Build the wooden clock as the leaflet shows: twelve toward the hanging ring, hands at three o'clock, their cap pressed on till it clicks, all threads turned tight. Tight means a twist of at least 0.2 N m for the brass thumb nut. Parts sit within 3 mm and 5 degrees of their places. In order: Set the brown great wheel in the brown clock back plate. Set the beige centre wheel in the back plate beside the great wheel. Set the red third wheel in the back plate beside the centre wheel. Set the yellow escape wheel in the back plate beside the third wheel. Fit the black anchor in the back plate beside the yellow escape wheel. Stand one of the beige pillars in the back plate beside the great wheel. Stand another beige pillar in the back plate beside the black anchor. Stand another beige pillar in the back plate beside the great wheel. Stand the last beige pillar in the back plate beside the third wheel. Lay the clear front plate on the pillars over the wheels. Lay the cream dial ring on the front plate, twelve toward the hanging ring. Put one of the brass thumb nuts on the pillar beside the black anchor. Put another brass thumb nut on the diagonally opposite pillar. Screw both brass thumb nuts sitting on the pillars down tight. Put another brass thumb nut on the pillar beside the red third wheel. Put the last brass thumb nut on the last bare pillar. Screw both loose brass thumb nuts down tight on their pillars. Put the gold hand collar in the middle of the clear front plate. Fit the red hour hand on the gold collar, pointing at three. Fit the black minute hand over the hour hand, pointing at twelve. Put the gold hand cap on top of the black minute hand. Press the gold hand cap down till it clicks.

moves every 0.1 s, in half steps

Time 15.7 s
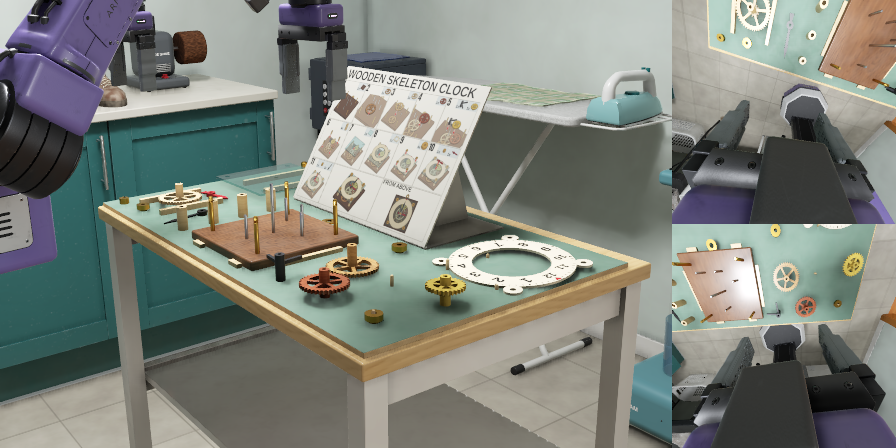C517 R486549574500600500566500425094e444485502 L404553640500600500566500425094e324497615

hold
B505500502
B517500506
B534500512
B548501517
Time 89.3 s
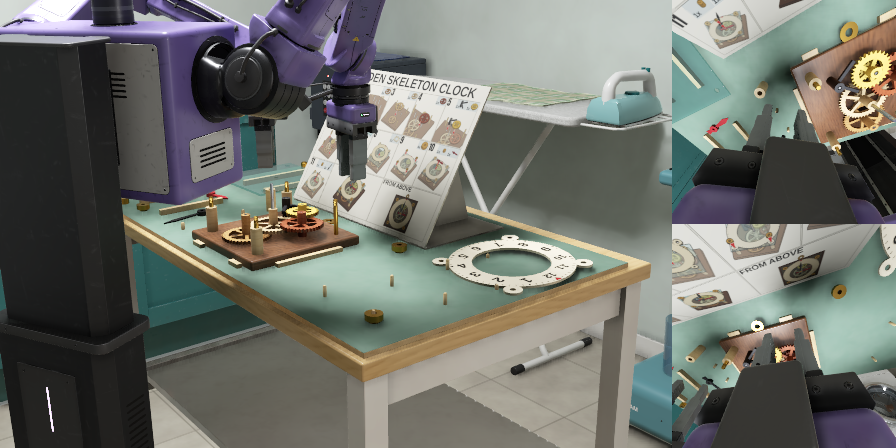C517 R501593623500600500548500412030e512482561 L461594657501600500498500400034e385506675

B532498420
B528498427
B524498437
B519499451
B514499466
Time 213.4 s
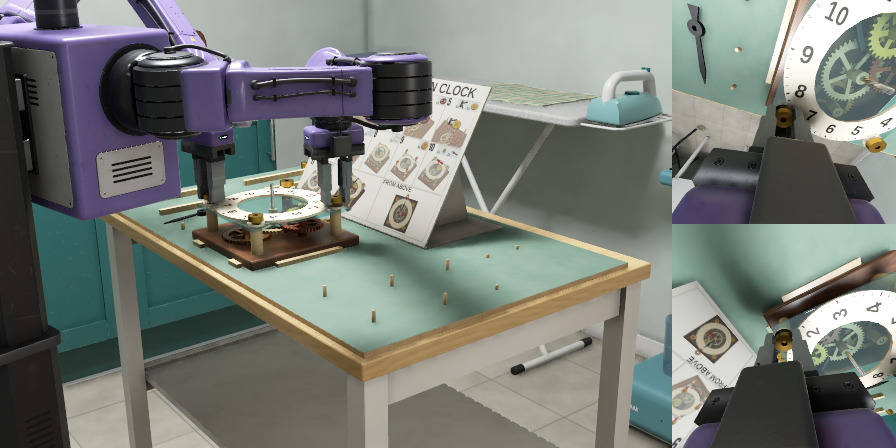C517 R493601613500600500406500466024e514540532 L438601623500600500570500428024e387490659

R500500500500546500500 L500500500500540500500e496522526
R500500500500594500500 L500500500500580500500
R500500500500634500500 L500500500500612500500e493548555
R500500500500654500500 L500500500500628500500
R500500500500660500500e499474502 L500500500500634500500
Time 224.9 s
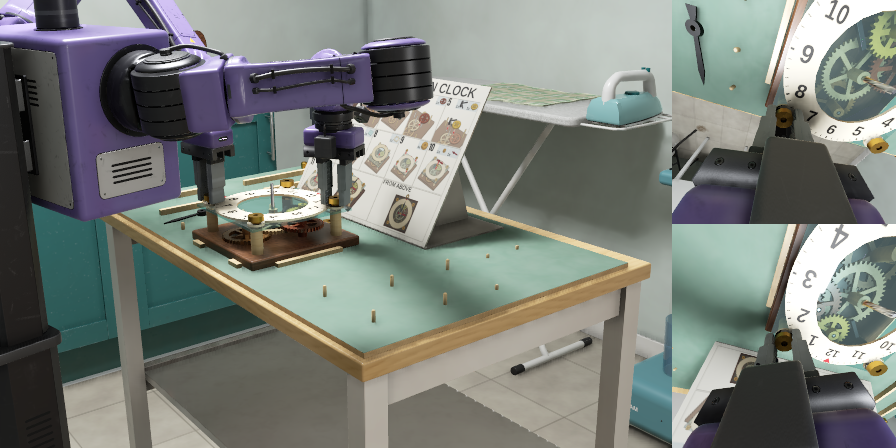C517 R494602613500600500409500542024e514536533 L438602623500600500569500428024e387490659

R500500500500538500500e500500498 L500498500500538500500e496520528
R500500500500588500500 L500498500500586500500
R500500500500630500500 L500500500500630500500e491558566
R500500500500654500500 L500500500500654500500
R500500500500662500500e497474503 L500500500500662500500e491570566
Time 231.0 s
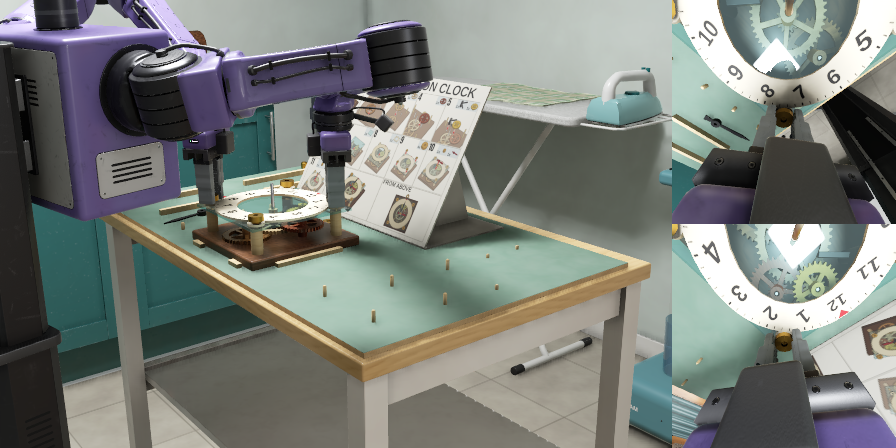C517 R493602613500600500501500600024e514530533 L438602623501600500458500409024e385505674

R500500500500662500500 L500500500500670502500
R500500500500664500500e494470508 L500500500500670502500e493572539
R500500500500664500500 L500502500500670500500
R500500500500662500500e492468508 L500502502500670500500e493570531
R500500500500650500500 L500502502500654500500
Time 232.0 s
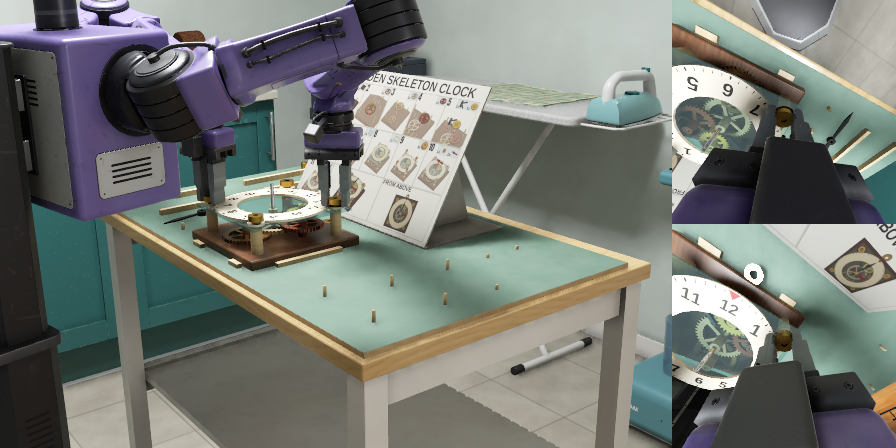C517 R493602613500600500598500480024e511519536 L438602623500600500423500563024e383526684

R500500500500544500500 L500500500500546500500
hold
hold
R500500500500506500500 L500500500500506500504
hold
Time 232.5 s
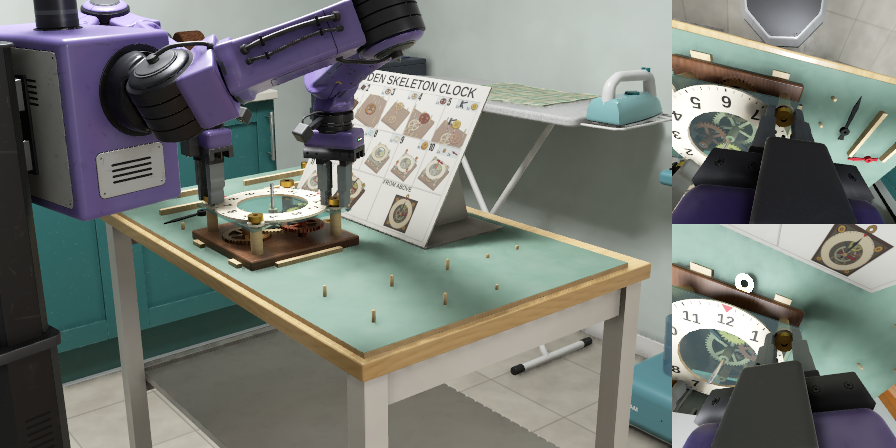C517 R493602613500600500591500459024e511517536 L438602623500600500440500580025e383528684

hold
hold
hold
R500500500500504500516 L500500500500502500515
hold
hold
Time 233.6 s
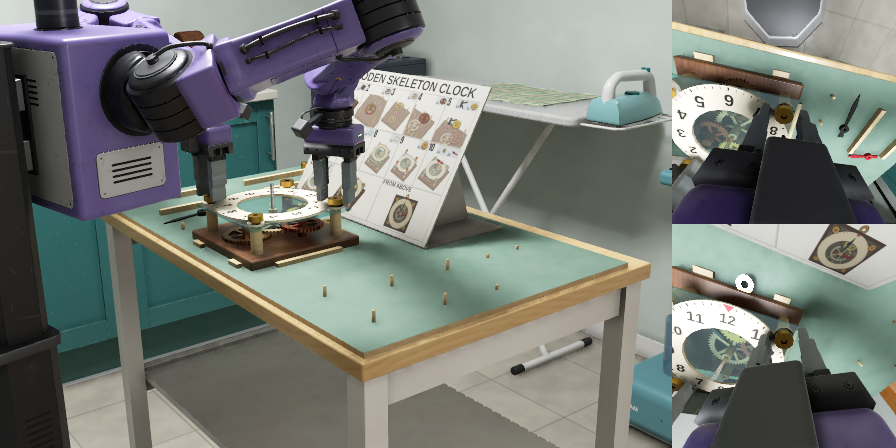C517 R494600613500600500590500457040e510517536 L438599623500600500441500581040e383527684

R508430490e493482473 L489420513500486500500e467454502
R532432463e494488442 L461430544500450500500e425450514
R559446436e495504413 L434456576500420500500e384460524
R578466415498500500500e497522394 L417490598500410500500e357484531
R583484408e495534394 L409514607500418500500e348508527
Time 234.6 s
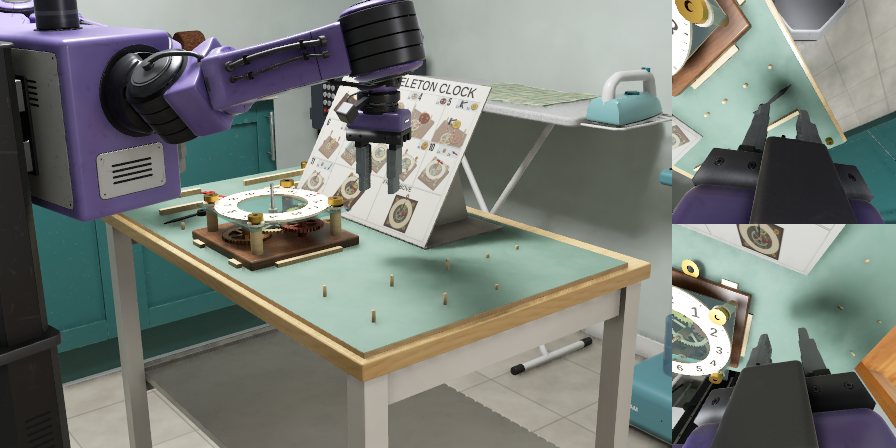C517 R512592593500600500590500457040e509522511 L412596654501600500401501513040e339526689

L405540610500436502500
L405540610500436502500
R500502498 L407542609500436502500
L407542609500436502500
L409540609500436502500
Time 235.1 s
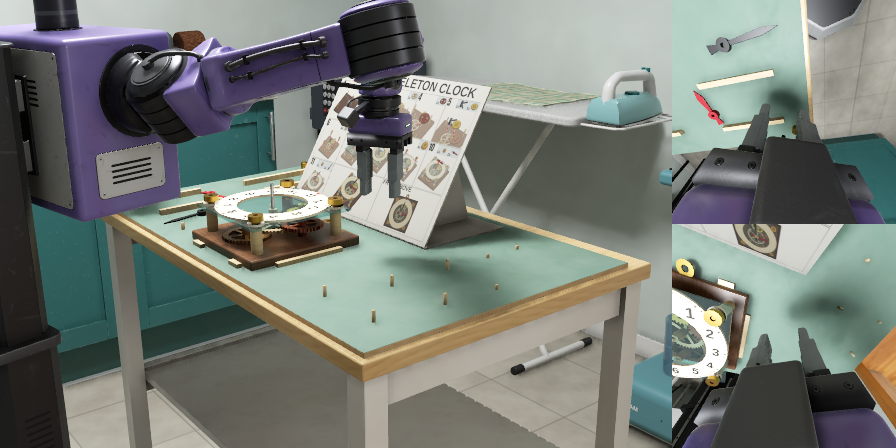C517 R512593593500600500590500457040e509523511 L395604675501600499404501472040e313538679

L412538602500440502500
L424536586500448502500
L443538563502460501500
L466534539502472501500
L482524521502484501500
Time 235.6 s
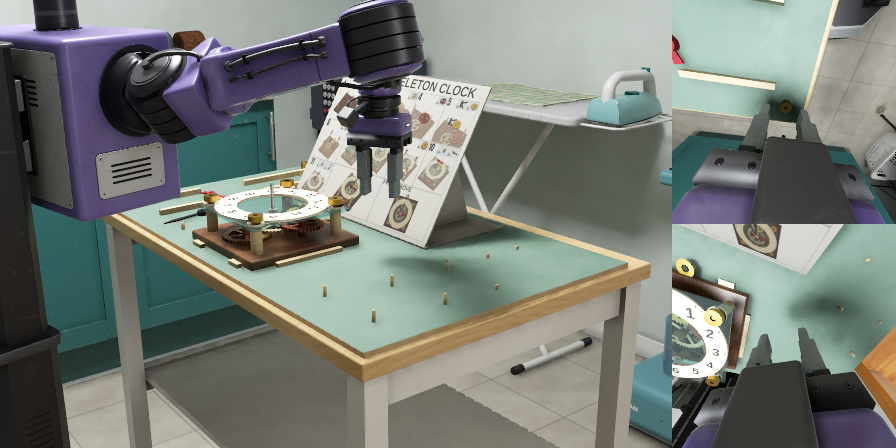C517 R512593593500600500590500457040e509523511 L384610688501600500416500446040e302546670

hold
hold
hold
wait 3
L500508498
L497518497
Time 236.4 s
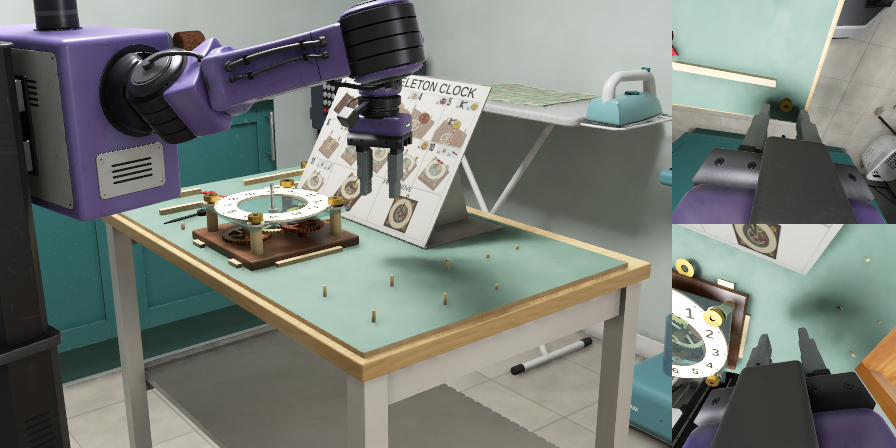C517 R512593593500600500590500457040e509523511 L383612689500600500417500443040e302546670

L497534495
L495544495
L497544495
L497538497
hold
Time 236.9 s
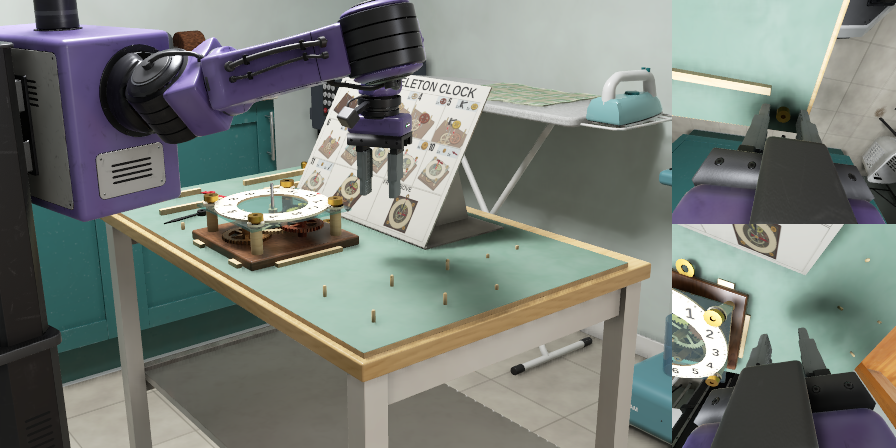C517 R512593593500600500590500457040e509523511 L382619688500600500417500444040e302546670

hold
L500504500
hold
hold
L500500500500500500460
hold
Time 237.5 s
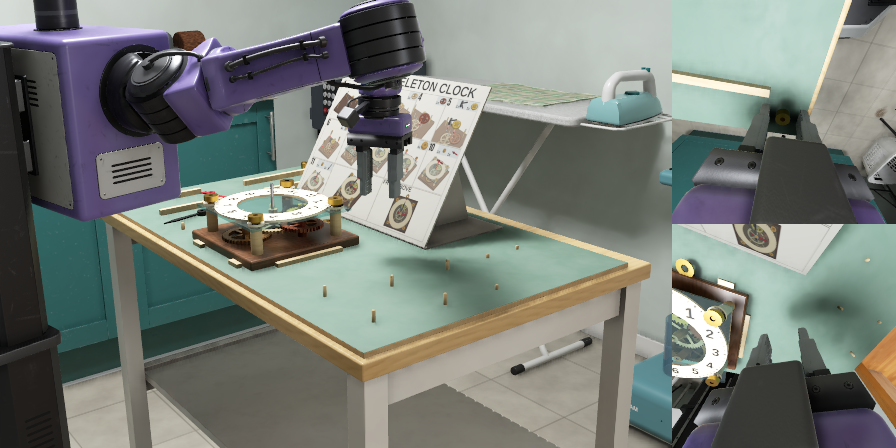C517 R512593593500600500590500457040e509523511 L382620688500600500417500444031e302546670

L500500500
hold
L500498500
L500484500
L502466500
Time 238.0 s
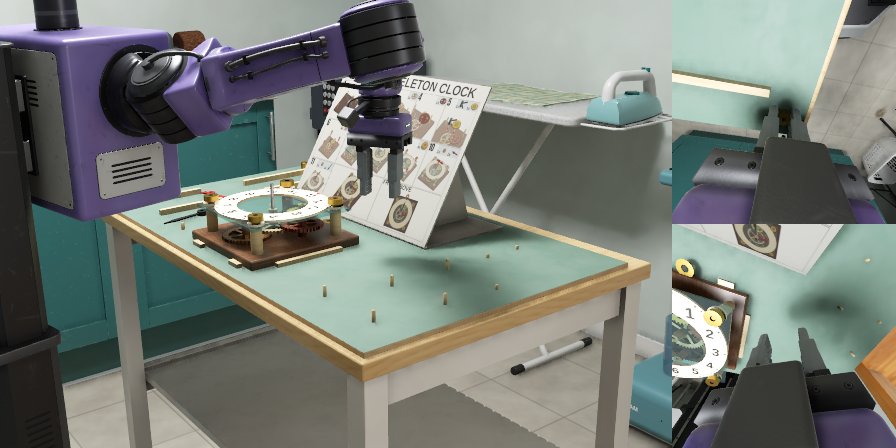C517 R512593593500600500590500457040e509523511 L382620688500600500417500444018e302546670

L514440488
L531422474
L559422448
L586434430
L604450413498500500500
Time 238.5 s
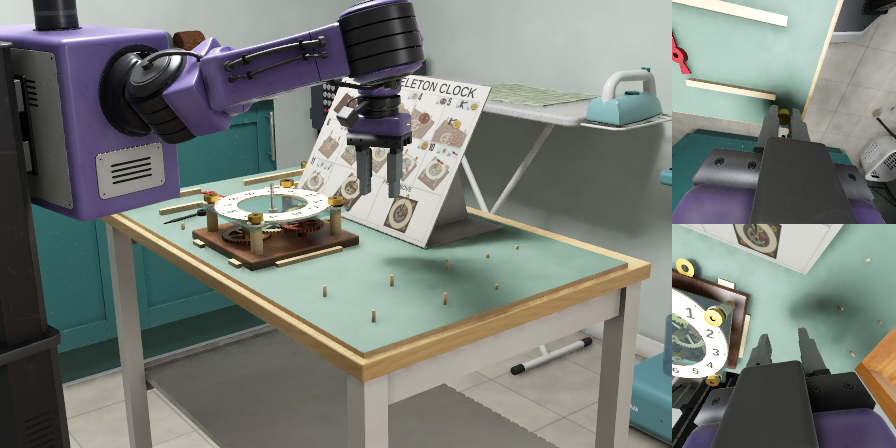C517 R512593593500600500590500457040e509523511 L389607683500600501418501443018e306543674

L613460405e622432577
L616462400
L617464397
L619464397
L619464397e664432530
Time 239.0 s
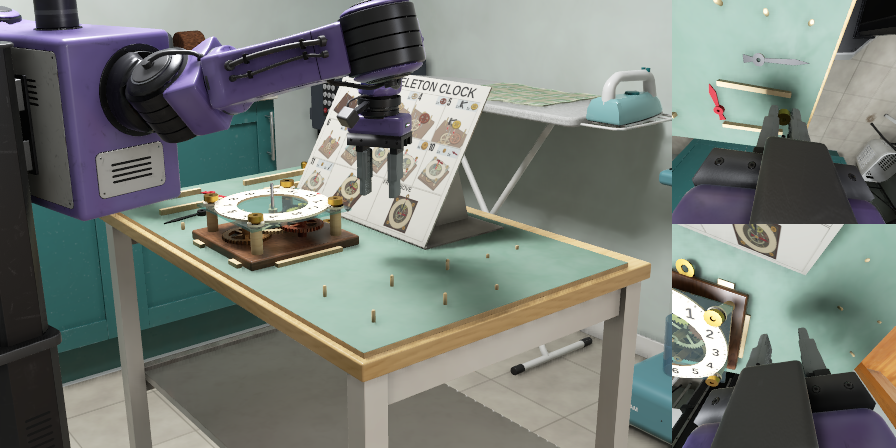C517 R512593593500600500590500457040e509523511 L410600665499600500418500443018e331529687

R500500500 L619464399e666438513
L619464399e664446499
L617464397e661450483
L617462397e657456470
L619462397e650460457
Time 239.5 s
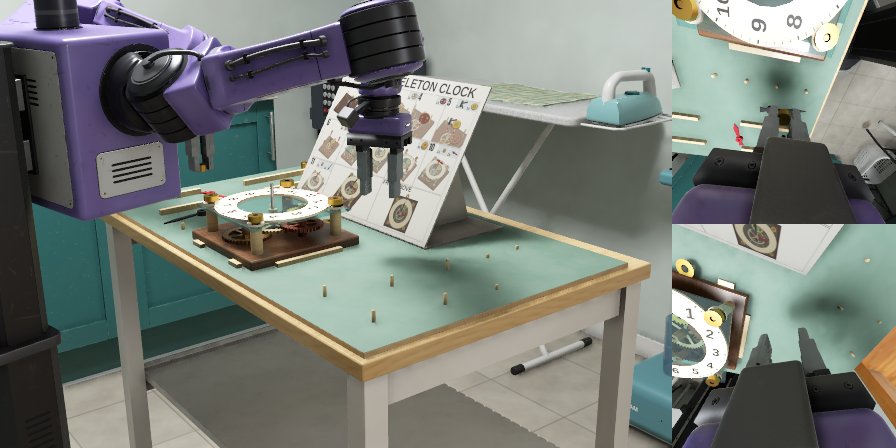C517 R512593593500600500590500457040e509523511 L432593646499600500418499443018e363517687

L619462399e643466446
L619462399e637472438
L618464401e629478429
L613466405e617484424
L604470413e603492425
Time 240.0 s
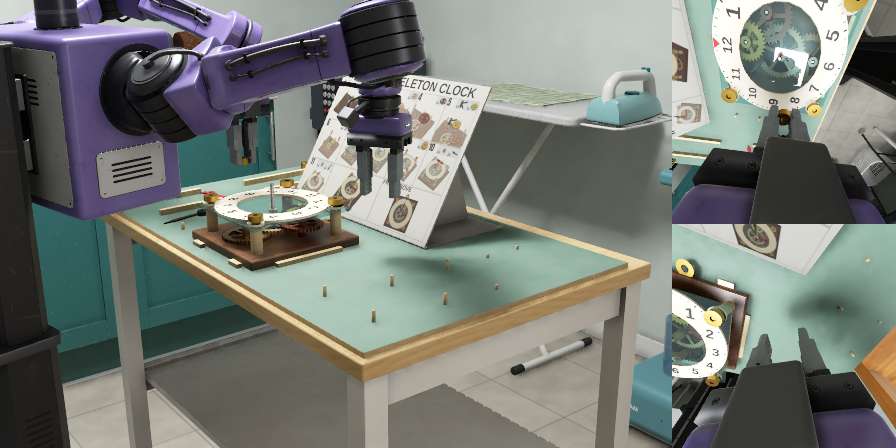C517 R512593593500600500590500457040e509522511 L454586627499600500418499443018e389512676

L580486433
L555504454
L529512476
hold
hold
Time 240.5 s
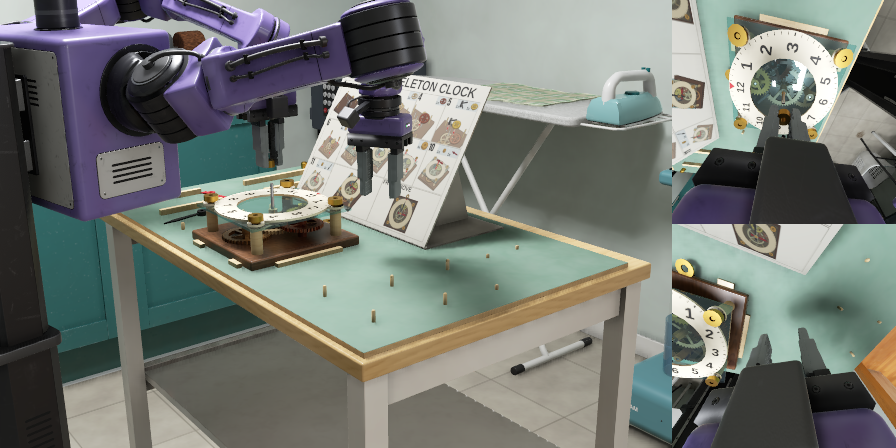C517 R512593593500600500590500457040e509523511 L465585618500600500418500443018e400512667

hold
hold
hold
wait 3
L500512500
L500524500
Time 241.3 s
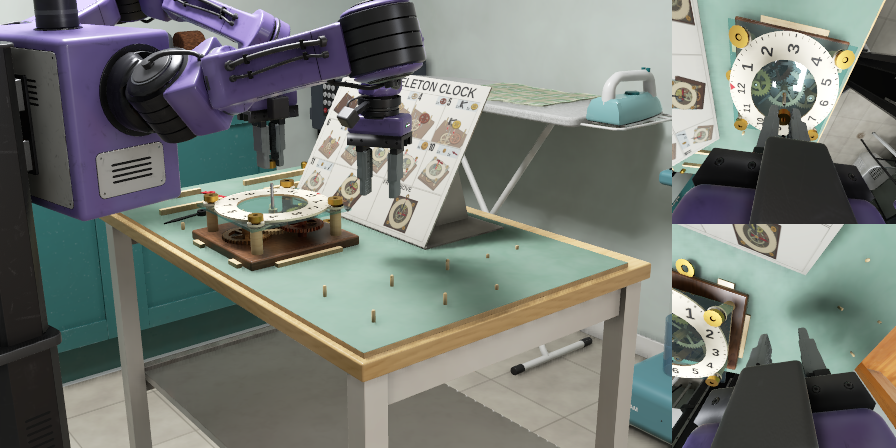C517 R512593593500600500590500457040e509523511 L465586618500600500418500443018e400512667

L500534500
L501538498
L501532498
L500526498
L500520500e505514503
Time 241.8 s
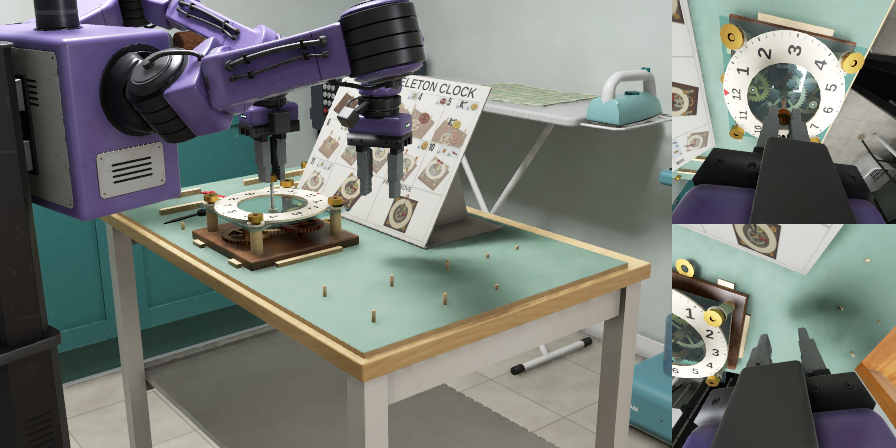C517 R512593593500600500590500457040e509523511 L466592618500600500418500443018e401515667

L500516500e505514503
L500512500
hold
hold
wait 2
L500508500
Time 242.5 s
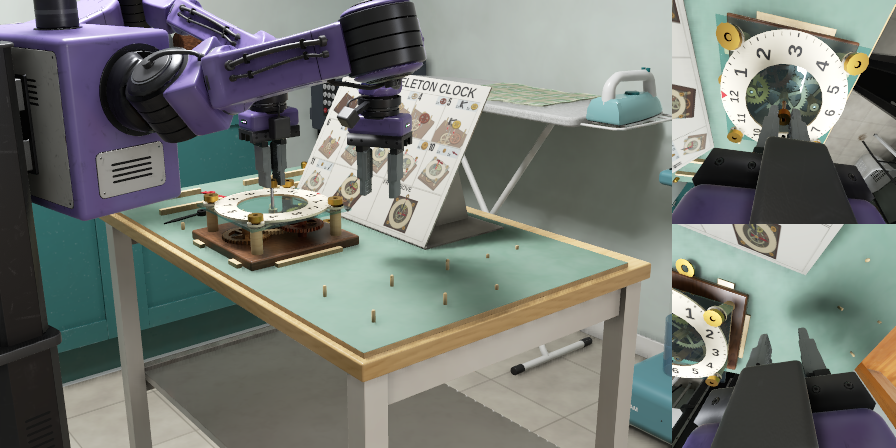C517 R512593593500600500590500457040e509522511 L466594618500600500418500443018e402517668

L500518500
L500532500
L498542500
L498542500
L498538500
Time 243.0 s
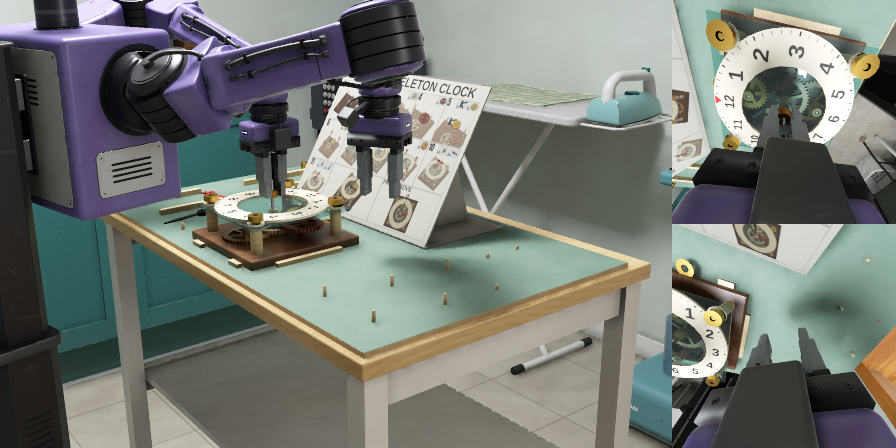C517 R512593593500600500590500457040e509522511 L466600618500600500418500443018e403519668

L500524500
L500514500502500500516
hold
hold
L500500500500500500500
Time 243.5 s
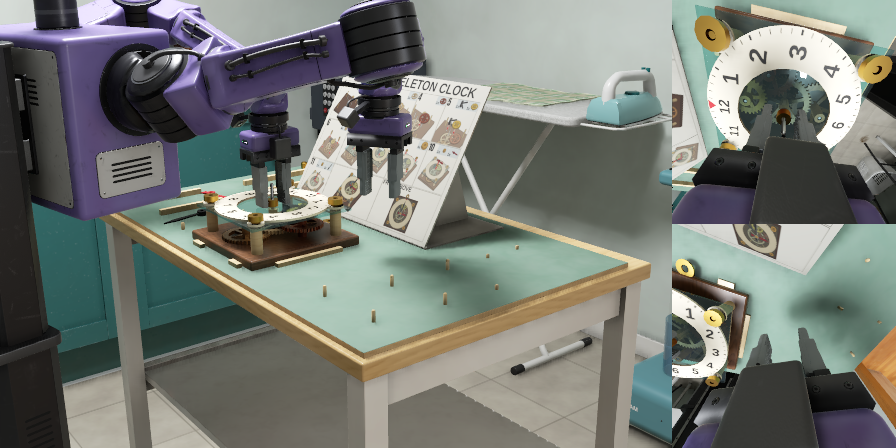C517 R512593593500600500590500457040e509522511 L466603618500600500418500443034e404520667

L500496500e497506505
L500484500
L498466500
L500438500
L497416503500498500500e480458501
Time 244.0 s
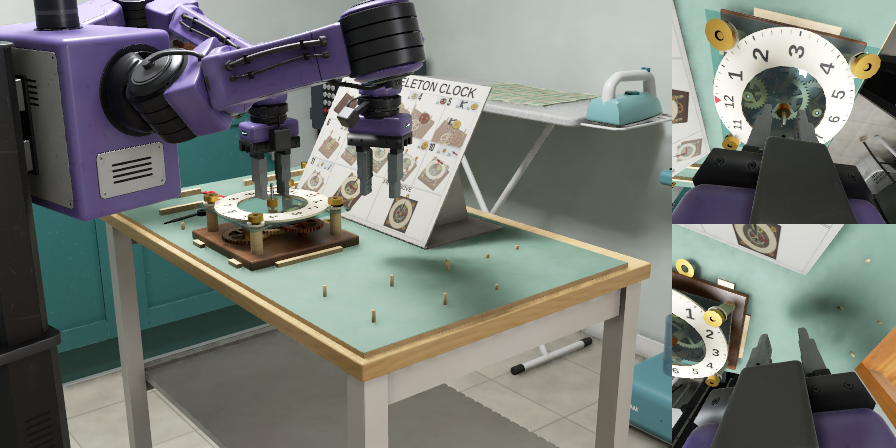C517 R512593593500600500590500457040e509523511 L466598618500600500418500443034e403519668

L491420521500492500500
L479440540500482500503
L471462559500476500500
L466476570500472500500
L456496589500472500500e431492546
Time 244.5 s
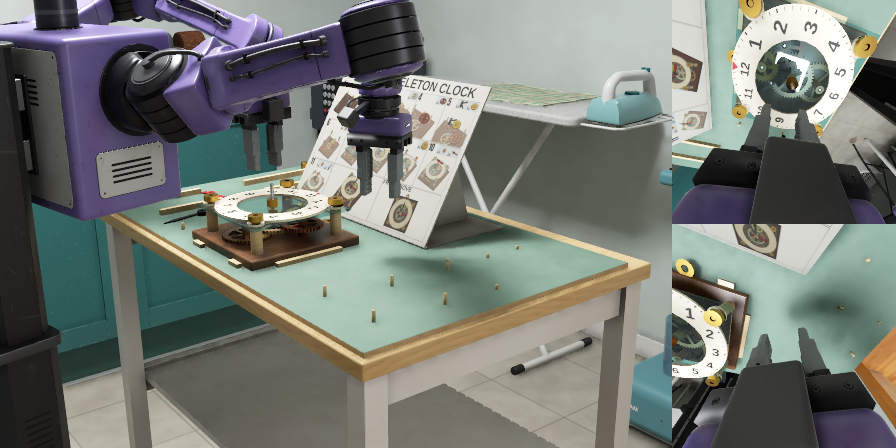C517 R512593593500600500590500457040e509523511 L462588626501600500425501434037e395512671

L447514605500472500500e421506554
L439530622500474502500e410520561
L435540629500474502500e407524558
L433542632500474502500e404528552
L433544632500474500500e402530546
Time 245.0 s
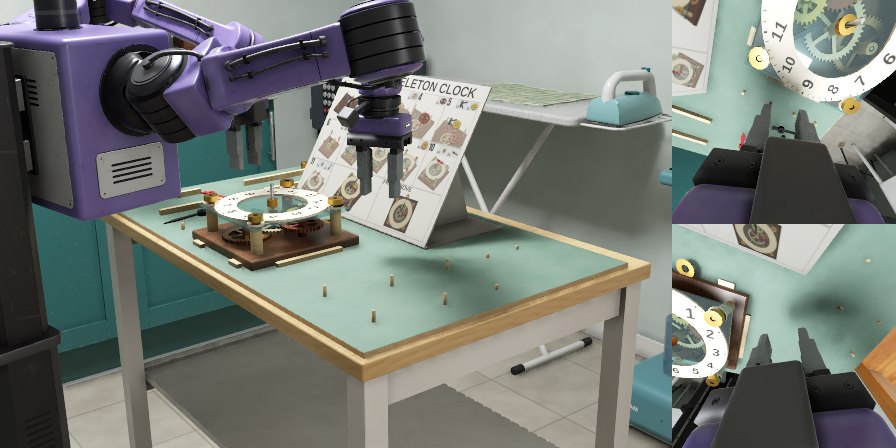C517 R512593593500600500590500457040e509523511 L450593649500600500438500422037e379515682

L435542631500476500500e403534540
L435544631500476500503e405534533
L433544632500476502500e410534526
L433544632502474501500e415536521
L433544632502474501500
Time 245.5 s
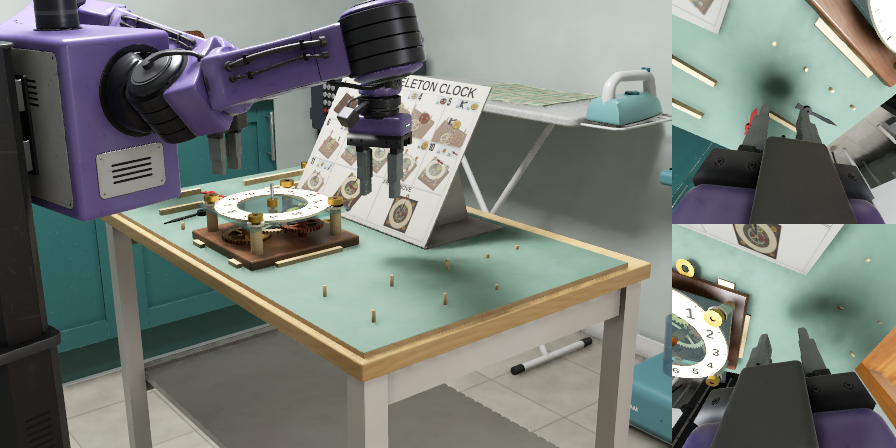C517 R512593593500600500590500457040e509523511 L439601672500600500450500413040e360521689

L435542631502474500500
L438540626500476500500
L443538613500478500500
L457538585500482502500e462526503
L473536556502488501500
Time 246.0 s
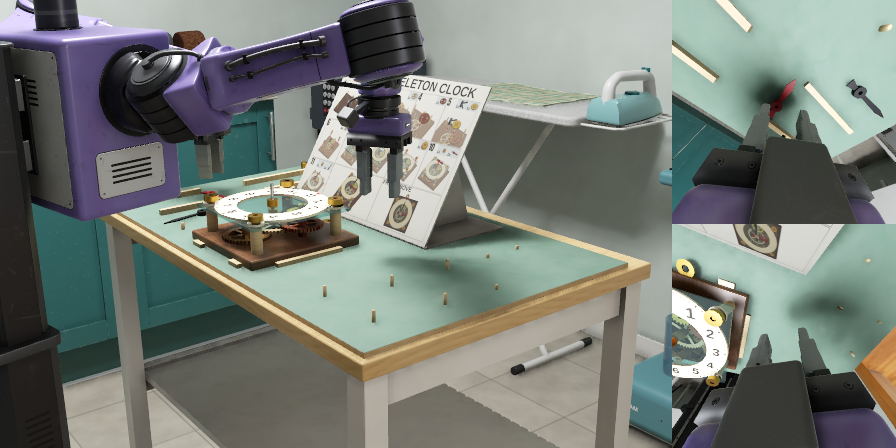C517 R512593593500600500590500457040e509523511 L427609696500600500465500406040e348527690

L486526528
L495514514502496500500
hold
hold
hold
hold
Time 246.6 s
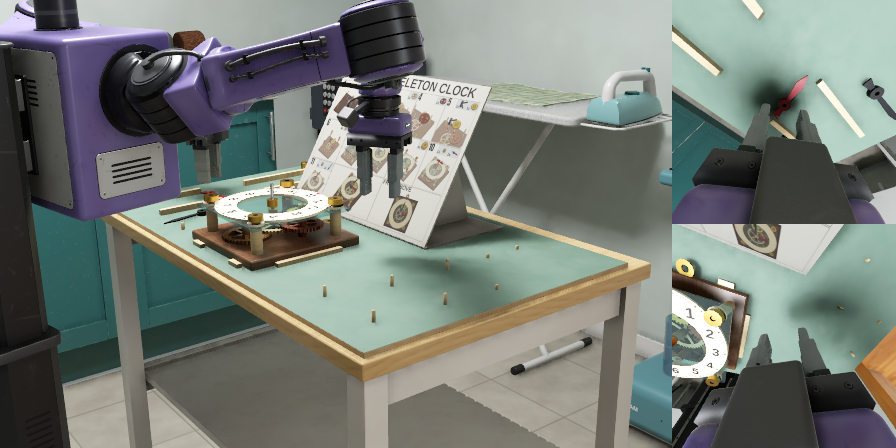C517 R512593593500600500590500457040e509523511 L426612698500600501467501406040e347529690

L500500498
hold
hold
L500500500
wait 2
L500508500
L500518500
L500532500
L502542500500502500500
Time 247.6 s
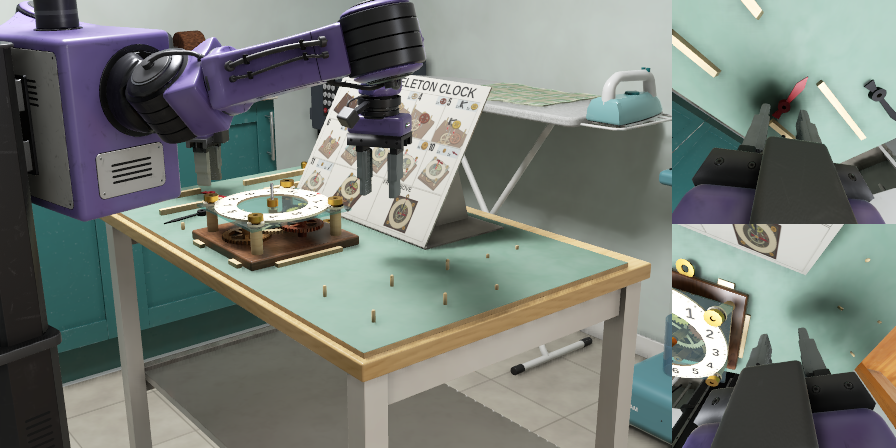C517 R512593593500600500590500457040e509523511 L426613698500600501467501405040e348529690

L502544500
L501536498
L500524500
hold
hold
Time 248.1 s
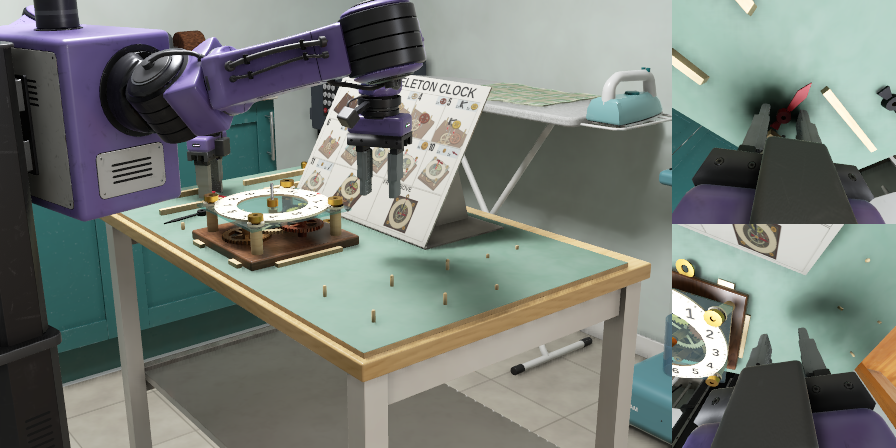C517 R512593593500600500590500457040e509523511 L426620698500600501466501406040e350532691

hold
hold
L500500500500500500460
hold
hold
hold
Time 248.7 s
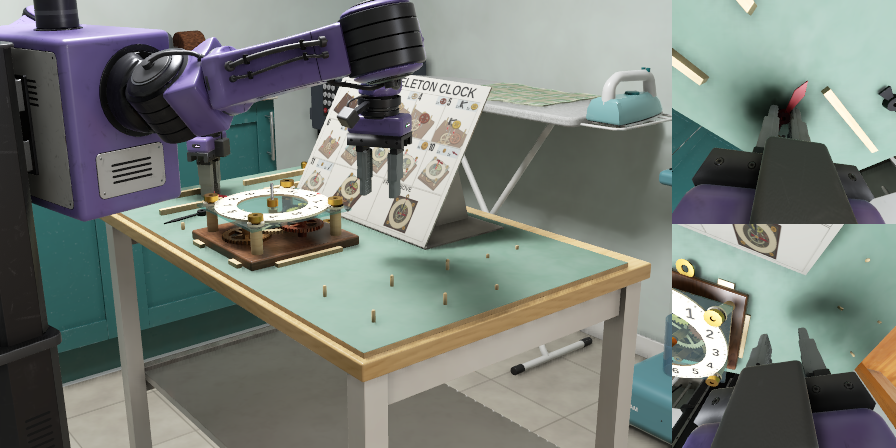C517 R512593593500600500590500457040e509523511 L426620698500600501467501406018e350532691

L500492500
L500478500
L500452500e487486497
L500422498e480476495
L505412488500502500500
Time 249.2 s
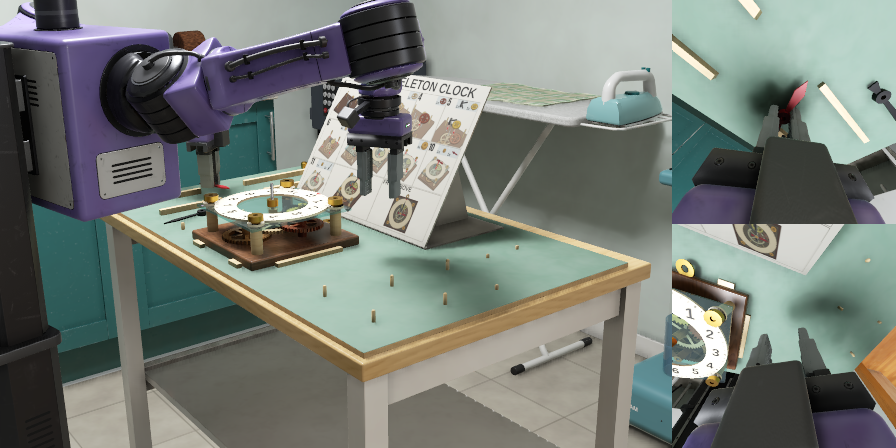C517 R512593593500600500590500457040e509523511 L427613698501600501467501406018e348530691

L513420470498504500500
L524438453498508500500
L528452440498510500500
L537460425500512502500
L546462402500512500500e548472494
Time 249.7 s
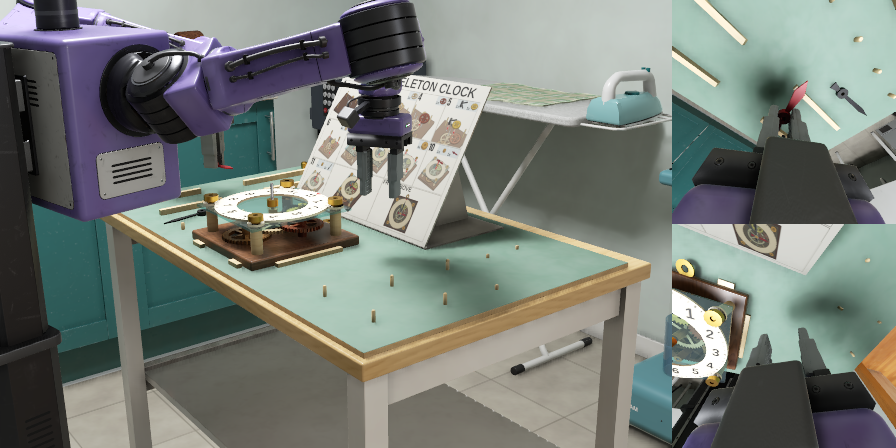C517 R512593593500600500590500457040e509523511 L431602690501600500462500407018e349524689

L556466383500514500500e564470493
L563466369500514500500e576472490
L566466365500514500500
L565468363498512500500
L565468363498512500500
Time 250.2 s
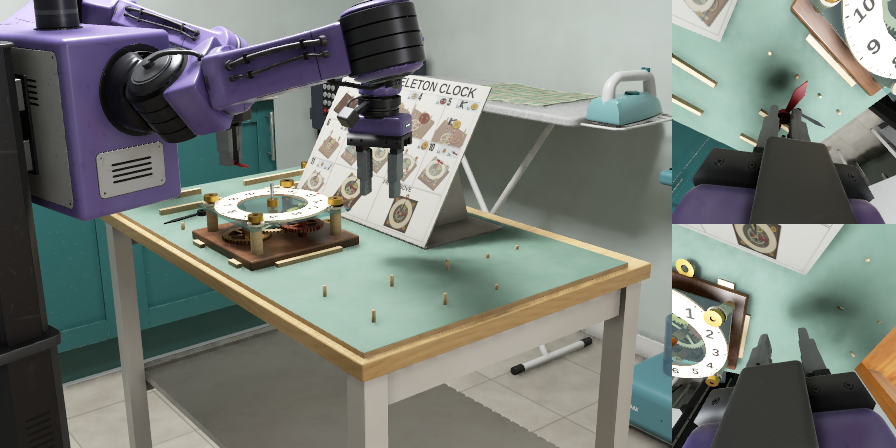C517 R512593593500600500590500457040e509522511 L443595664500600501454501411018e364518687

L563468363498512500500e598466462
L565468363500514500500e600468455
L565468363500512500500e599476451
L565468363498512499500
L565468363498512499500
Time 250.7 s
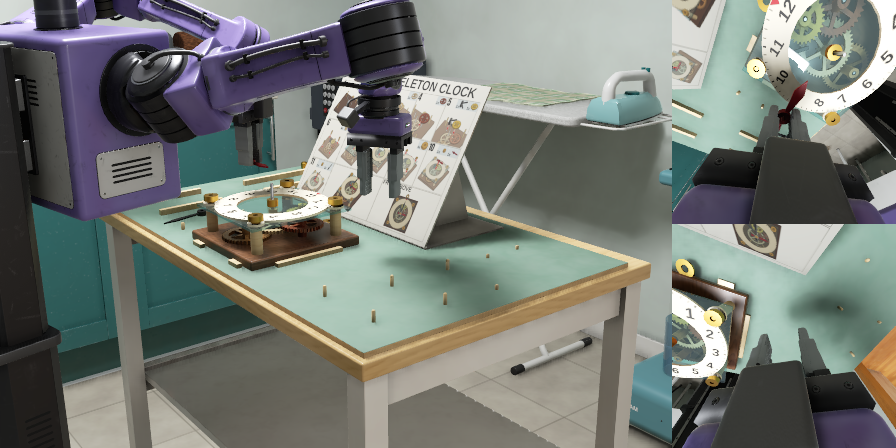C517 R512593593500600500590500457040e509523511 L456589638500600500447500415018e383511678

L562474367498514499500e593484432
L558486377500514500500e588494431
L546506402500512500500
L529524435
L515532468498506499500
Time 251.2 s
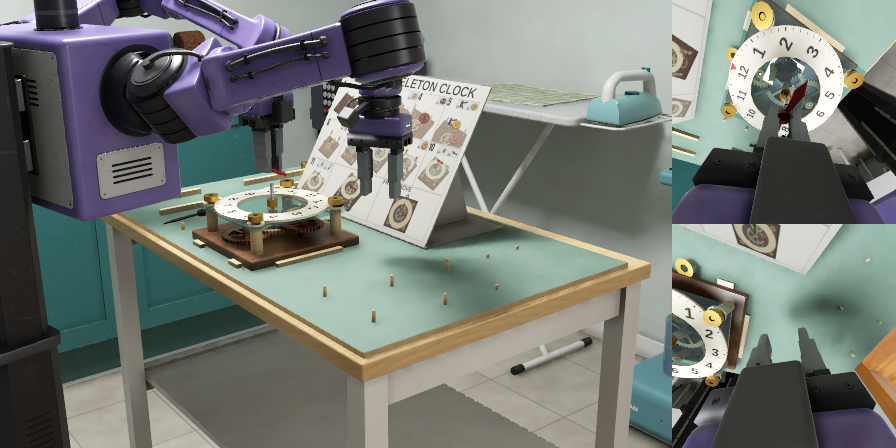C517 R512593593500600500590500457040e509523511 L465589618499600500440500420018e399510666

hold
hold
L500504500500500500500
hold
hold
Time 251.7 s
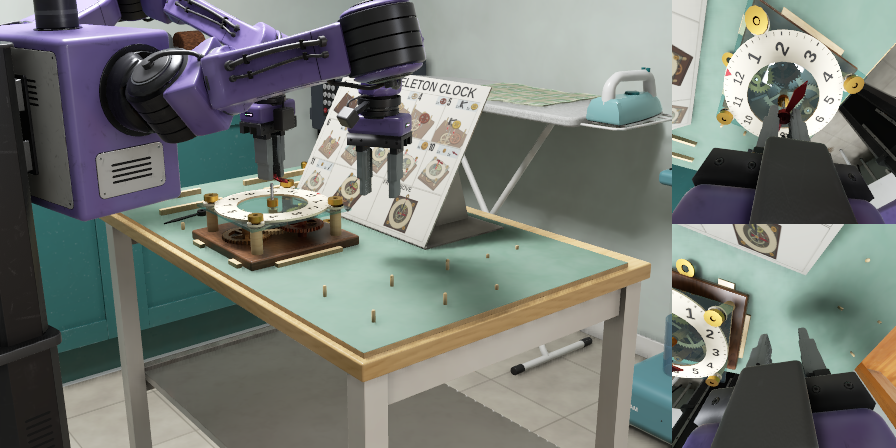C517 R512593593500600500590500457040e509523511 L466591618500600500440500420018e401512666

hold
hold
hold
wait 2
L498504500
L498508500
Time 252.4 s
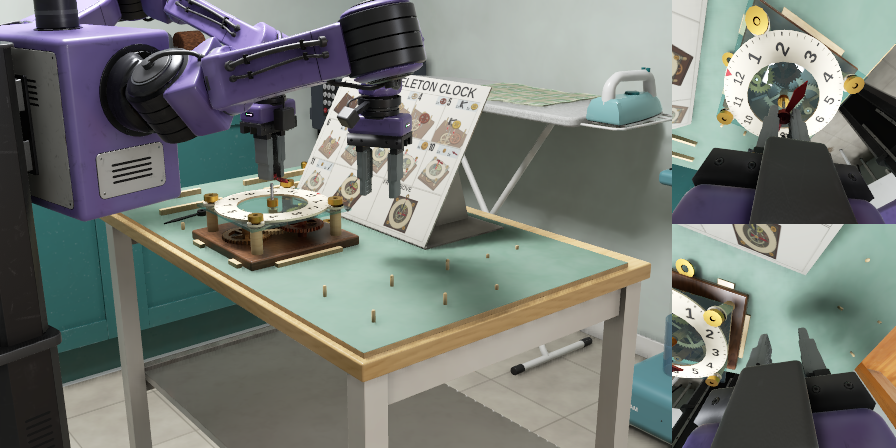C517 R512593593500600500590500457040e509523511 L466591618500600500440500420018e401512666

L498512500
L500514500
L500516500
L500516500
hold
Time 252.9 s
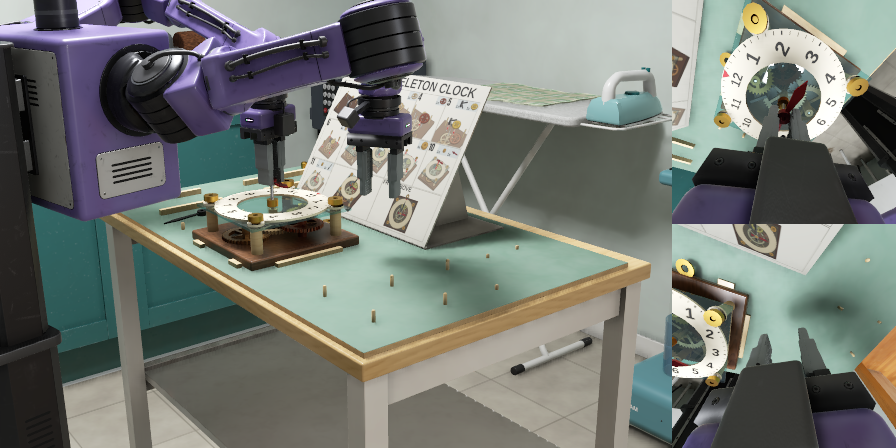C517 R512593593500600500590500457040e509523511 L465593618500600500440500420018e402513666

L498508500
hold
hold
hold
L498512500
L498524500
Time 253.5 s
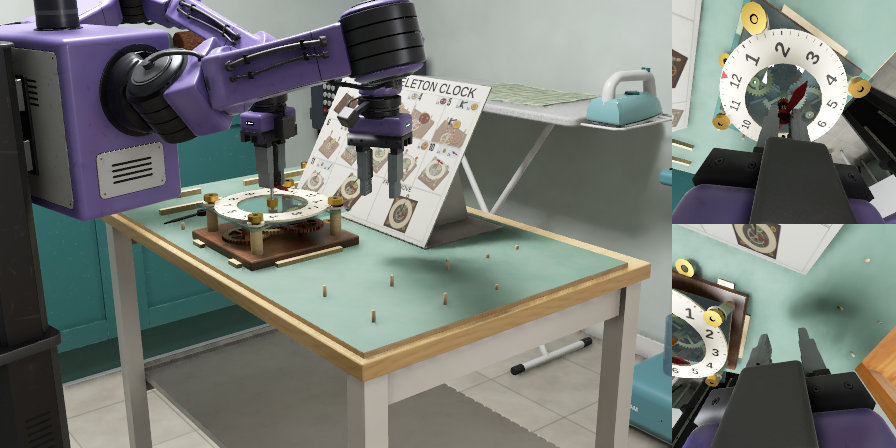C517 R512593593500600500590500457040e509523511 L466595618500600500440500420018e402513666

L498534500e507520504
L498536500500500500500e507522504
L498526500
L498516500500500500516
hold
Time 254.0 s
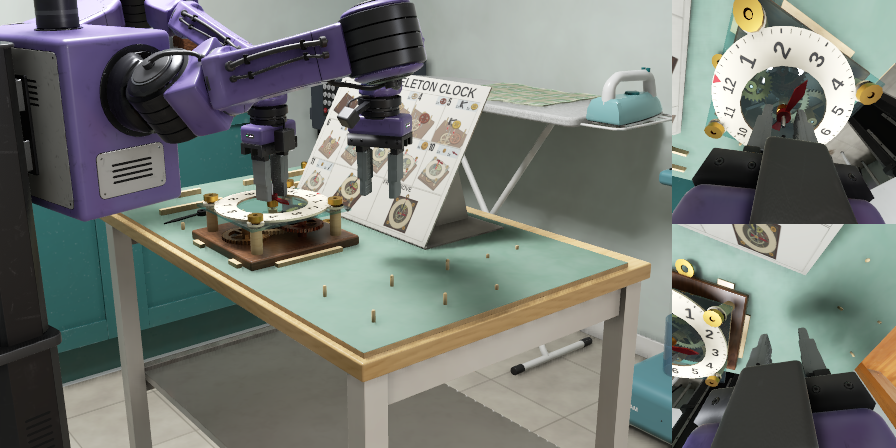C517 R512593593500600500590500457040e509523511 L465600618500600500440500420034e403516666

hold
hold
L500498500
L500484500
L500466500
L500444500
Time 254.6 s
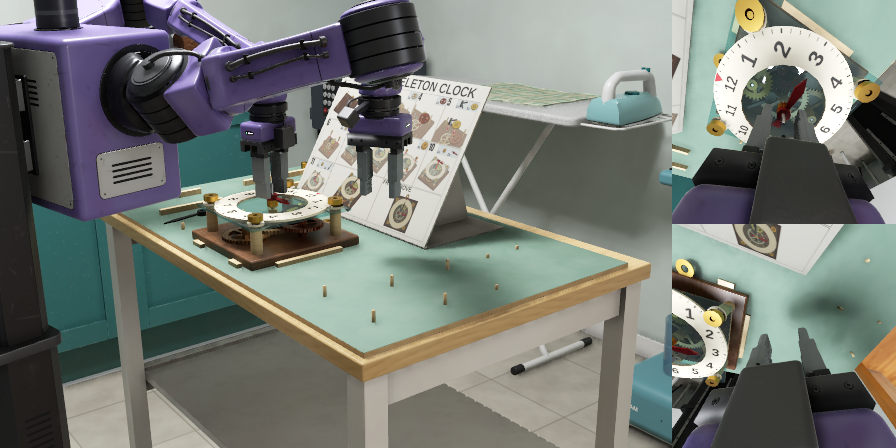C517 R512593593500600500590500457040e509523511 L465598618500600500440500420034e403515666

L498430500500498500500e481464498
L489438513500486500500e473466507
L478458526500472500500e465468515
L466476539500460500500e458472521
L460490547500454500503
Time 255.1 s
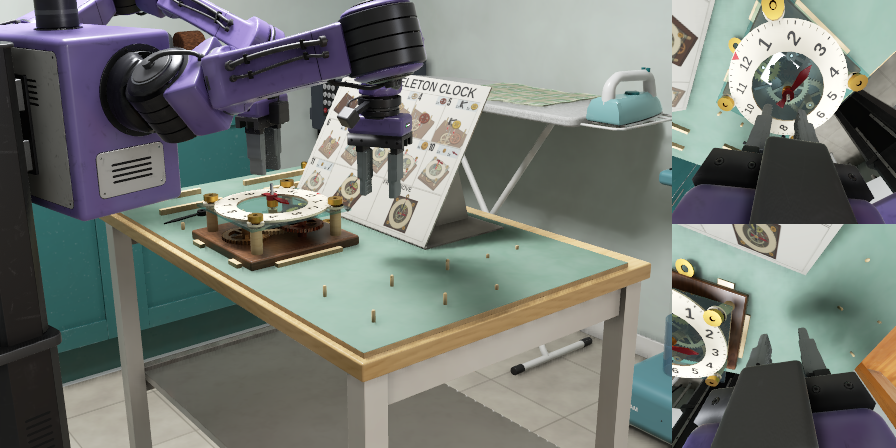C517 R512593593500600500590500457040e509523511 L463589621500600500448500414034e397509668

L444508565500450500500
L430526583500448500500e423486546
L415540599500448500500e408496555
L407548607500446500500e401504557
L403550610500446500500e396510554
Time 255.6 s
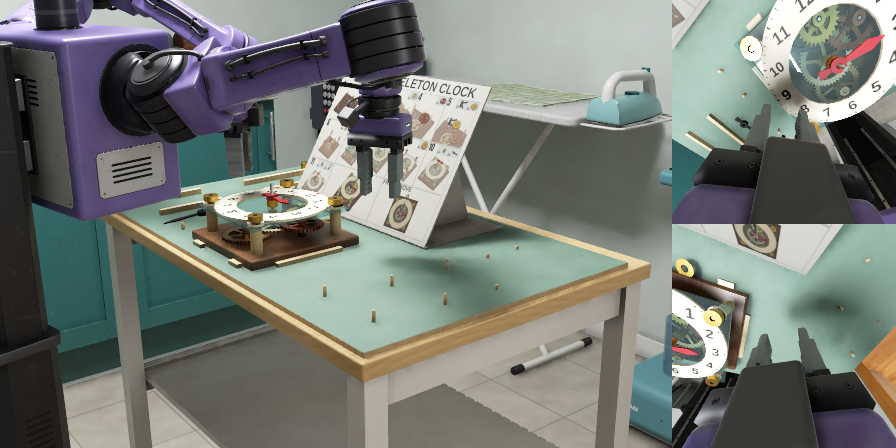C517 R512593593500600500590500457040e509523511 L448594638501600500483500401037e383506676

L403552610500446500503e394512546
L405552608500446502500e395516540
L406552605500448502500e395522534
L416556595500450502500e408526529
L431560581500454500500
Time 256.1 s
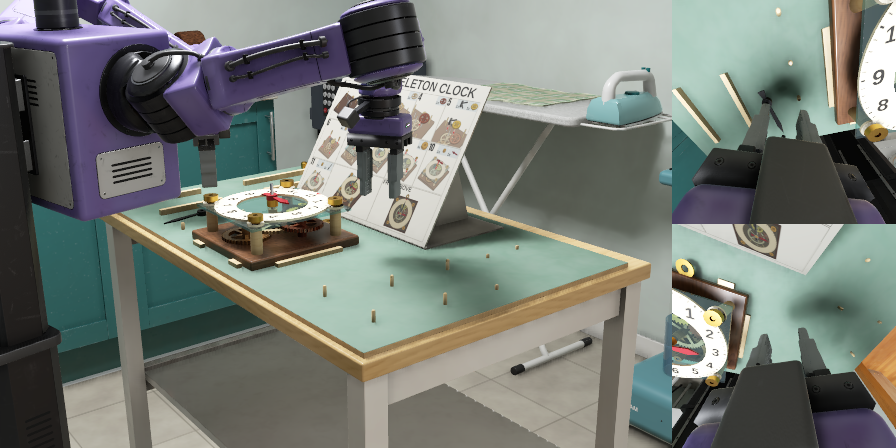C517 R512593593500600500590500457040e509523511 L431604658501600500518500402040e362510684

L454558555500462500500
L473552531500472502500
L489536513
hold
hold
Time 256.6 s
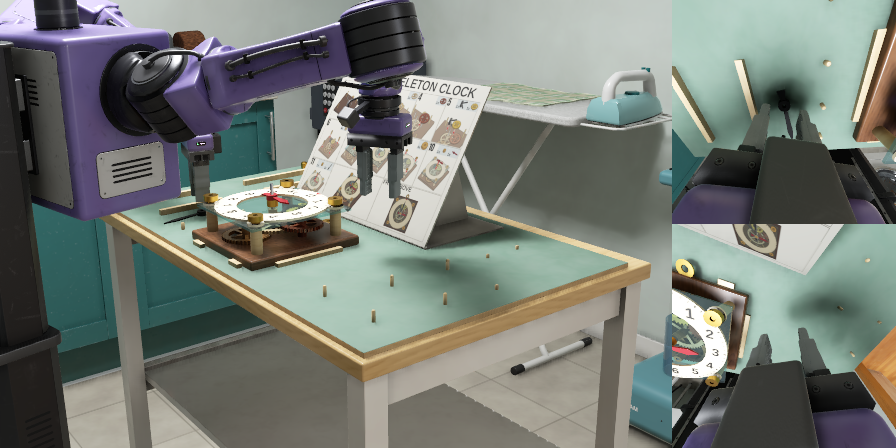C517 R512593593500600500590500457040e509523511 L427612663500600500533500405040e358513686

hold
hold
hold
hold
L500508498501502498500
L500516498503504495500
